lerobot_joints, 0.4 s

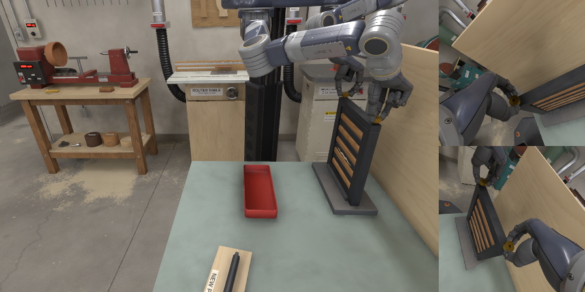R joints 30 81 -66 49 104 -95 -78, 579 -176 316, 1 1 -100, -14 99 1, 19, tips 16 29 124, 24 63 126, 7 63 125, -10 42 56, -22 42 51. L joints -19 108 -110 80 97 -108 156, 392 -55 314, 0 0 -100, -44 -90 0, 19, tips 15 -28 124, 24 -62 126, 6 -63 125, -10 -43 56, -22 -41 51. Torso joints 691. Base. Camera 945 -837 578, -78 42 -47, 48 87 -3
{"right_j1.pos": 30.4, "right_j2.pos": 81.1, "right_j3.pos": -66.3, "right_j4.pos": 48.7, "right_j5.pos": 104.5, "right_j6.pos": -94.8, "right_j7.pos": -78.4, "right_grip.pos": 20, "right_thumb_x.pos": 16.4, "right_thumb_y.pos": 28.8, "right_thumb_z.pos": 124.2, "right_index_x.pos": 24.0, "right_index_y.pos": 62.7, "right_index_z.pos": 125.6, "right_middle_x.pos": 6.6, "right_middle_y.pos": 62.8, "right_middle_z.pos": 125.1, "right_ring_x.pos": -9.9, "right_ring_y.pos": 41.9, "right_ring_z.pos": 56.2, "right_little_x.pos": -21.8, "right_little_y.pos": 42.2, "right_little_z.pos": 50.9, "left_j1.pos": -18.5, "left_j2.pos": 107.8, "left_j3.pos": -110.0, "left_j4.pos": 79.8, "left_j5.pos": 96.8, "left_j6.pos": -108.3, "left_j7.pos": 155.6, "left_grip.pos": 20, "left_thumb_x.pos": 14.9, "left_thumb_y.pos": -28.2, "left_thumb_z.pos": 124.3, "left_index_x.pos": 23.9, "left_index_y.pos": -61.7, "left_index_z.pos": 125.6, "left_middle_x.pos": 6.2, "left_middle_y.pos": -62.8, "left_middle_z.pos": 124.8, "left_ring_x.pos": -10.4, "left_ring_y.pos": -42.7, "left_ring_z.pos": 55.7, "left_little_x.pos": -21.6, "left_little_y.pos": -41.4, "left_little_z.pos": 51.2, "t1.pos": 691.1, "forward.pos": 0.0, "left.pos": 0.0, "turn_left.pos": 0.0}

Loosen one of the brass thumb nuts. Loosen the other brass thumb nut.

{"right_j1.pos": 25.2, "right_j2.pos": 83.3, "right_j3.pos": -66.9, "right_j4.pos": 39.9, "right_j5.pos": 105.3, "right_j6.pos": -102.2, "right_j7.pos": -91.4, "right_grip.pos": 5, "right_thumb_x.pos": 14.5, "right_thumb_y.pos": 46.8, "right_thumb_z.pos": 118.2, "right_index_x.pos": 21.8, "right_index_y.pos": 51.4, "right_index_z.pos": 122.3, "right_middle_x.pos": 6.3, "right_middle_y.pos": 53.0, "right_middle_z.pos": 121.1, "right_ring_x.pos": -9.9, "right_ring_y.pos": 42.9, "right_ring_z.pos": 55.2, "right_little_x.pos": -21.5, "right_little_y.pos": 42.2, "right_little_z.pos": 50.8, "left_j1.pos": -21.1, "left_j2.pos": 109.1, "left_j3.pos": -114.8, "left_j4.pos": 73.9, "left_j5.pos": 105.4, "left_j6.pos": -108.4, "left_j7.pos": 162.5, "left_grip.pos": 4, "left_thumb_x.pos": 17.5, "left_thumb_y.pos": -48.3, "left_thumb_z.pos": 118.2, "left_index_x.pos": 22.0, "left_index_y.pos": -51.7, "left_index_z.pos": 122.6, "left_middle_x.pos": 5.3, "left_middle_y.pos": -55.0, "left_middle_z.pos": 121.9, "left_ring_x.pos": -10.7, "left_ring_y.pos": -43.0, "left_ring_z.pos": 55.2, "left_little_x.pos": -21.2, "left_little_y.pos": -41.3, "left_little_z.pos": 51.3, "t1.pos": 691.6, "forward.pos": 0.0, "left.pos": 0.0, "turn_left.pos": 0.0}
